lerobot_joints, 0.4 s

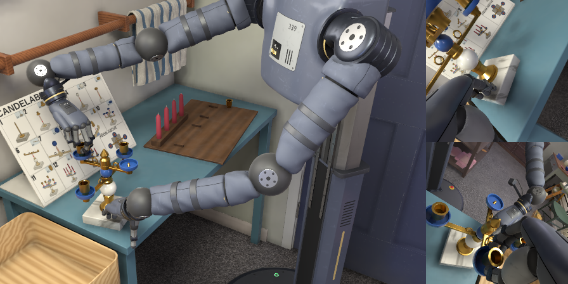R joints 65 17 -44 27 78 -102 -118, 604 -236 224, 0 -1 -100, -53 85 -1, 23, tips 15 28 124, 23 66 125, 6 65 125, -10 40 66, -22 39 59. L joints 33 0 -42 46 68 -48 -79, 533 -66 36, 11 -15 -98, -10 98 -16, 96, tips 15 12 123, 21 -106 124, 4 -107 125, -13 -107 122, -28 -104 102. Torso joints 848. Base. Camera 735 935 882, -36 -79 -49, -91 40 3
{"right_j1.pos": 64.9, "right_j2.pos": 17.3, "right_j3.pos": -43.8, "right_j4.pos": 26.7, "right_j5.pos": 78.0, "right_j6.pos": -102.4, "right_j7.pos": -118.2, "right_grip.pos": 24, "right_thumb_x.pos": 15.3, "right_thumb_y.pos": 27.5, "right_thumb_z.pos": 124.5, "right_index_x.pos": 23.5, "right_index_y.pos": 65.8, "right_index_z.pos": 125.3, "right_middle_x.pos": 6.0, "right_middle_y.pos": 65.1, "right_middle_z.pos": 125.0, "right_ring_x.pos": -9.9, "right_ring_y.pos": 40.2, "right_ring_z.pos": 66.1, "right_little_x.pos": -21.6, "right_little_y.pos": 39.4, "right_little_z.pos": 59.5, "left_j1.pos": 32.8, "left_j2.pos": -0.4, "left_j3.pos": -42.0, "left_j4.pos": 46.3, "left_j5.pos": 67.8, "left_j6.pos": -48.4, "left_j7.pos": -79.0, "left_grip.pos": 100, "left_thumb_x.pos": 15.0, "left_thumb_y.pos": 12.1, "left_thumb_z.pos": 123.0, "left_index_x.pos": 20.9, "left_index_y.pos": -106.1, "left_index_z.pos": 124.1, "left_middle_x.pos": 4.0, "left_middle_y.pos": -106.5, "left_middle_z.pos": 125.1, "left_ring_x.pos": -12.6, "left_ring_y.pos": -106.9, "left_ring_z.pos": 121.5, "left_little_x.pos": -28.2, "left_little_y.pos": -104.4, "left_little_z.pos": 102.2, "t1.pos": 848.3, "forward.pos": 0.0, "left.pos": 0.0, "turn_left.pos": 0.0}

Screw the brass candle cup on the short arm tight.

{"right_j1.pos": 60.4, "right_j2.pos": 21.3, "right_j3.pos": -40.4, "right_j4.pos": 36.5, "right_j5.pos": 79.4, "right_j6.pos": -99.2, "right_j7.pos": -106.7, "right_grip.pos": 20, "right_thumb_x.pos": 15.2, "right_thumb_y.pos": 30.2, "right_thumb_z.pos": 123.9, "right_index_x.pos": 23.6, "right_index_y.pos": 62.8, "right_index_z.pos": 125.0, "right_middle_x.pos": 6.5, "right_middle_y.pos": 61.6, "right_middle_z.pos": 125.2, "right_ring_x.pos": -9.9, "right_ring_y.pos": 40.2, "right_ring_z.pos": 66.0, "right_little_x.pos": -21.3, "right_little_y.pos": 39.5, "right_little_z.pos": 59.5, "left_j1.pos": 32.8, "left_j2.pos": -0.4, "left_j3.pos": -42.1, "left_j4.pos": 46.4, "left_j5.pos": 67.6, "left_j6.pos": -48.3, "left_j7.pos": -78.8, "left_grip.pos": 100, "left_thumb_x.pos": 15.0, "left_thumb_y.pos": 12.0, "left_thumb_z.pos": 123.1, "left_index_x.pos": 20.8, "left_index_y.pos": -105.1, "left_index_z.pos": 123.9, "left_middle_x.pos": 4.1, "left_middle_y.pos": -106.6, "left_middle_z.pos": 125.1, "left_ring_x.pos": -12.6, "left_ring_y.pos": -106.9, "left_ring_z.pos": 121.5, "left_little_x.pos": -28.2, "left_little_y.pos": -104.4, "left_little_z.pos": 102.2, "t1.pos": 848.2, "forward.pos": 0.0, "left.pos": -0.1, "turn_left.pos": 0.0}
